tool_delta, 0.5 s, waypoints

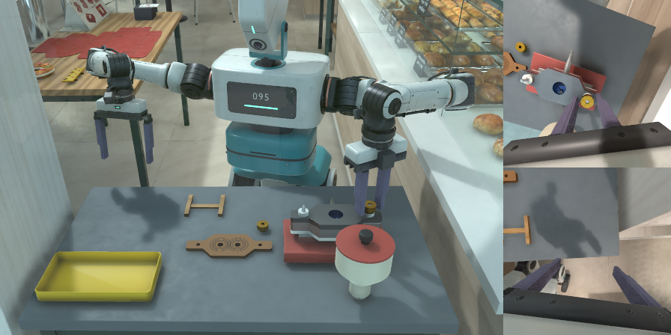R -373 693 1213, -3 99 -13, -97 0 23, 128. L 250 667 913, 0 100 0, 91 0 42, 42. Base. Camera 788, -1 52 85, 100 3 0

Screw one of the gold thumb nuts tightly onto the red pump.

R500500500501499499500 L500500500500500376474 B500500500
